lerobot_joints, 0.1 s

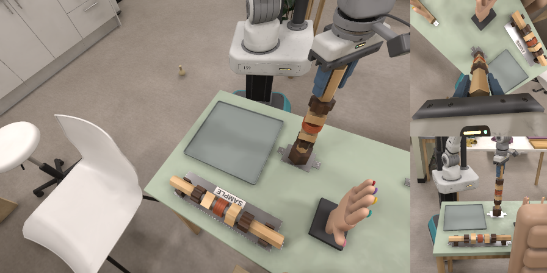R joints -19 20 86 0 74 164, 568 172 309, 0 0 -100, 57 -82 0, 42. Torso joints 412. Camera 951 47 656, -52 -24 -82, -23 96 -14
{"j1.pos": -18.7, "j2.pos": 19.5, "j3.pos": 86.2, "j4.pos": 0.2, "j5.pos": 74.1, "j6.pos": 163.9, "grip.pos": 38, "t1.pos": 411.9}

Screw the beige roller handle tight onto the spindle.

{"j1.pos": -18.6, "j2.pos": 19.5, "j3.pos": 86.2, "j4.pos": 0.2, "j5.pos": 74.2, "j6.pos": 143.3, "grip.pos": 38, "t1.pos": 411.9}
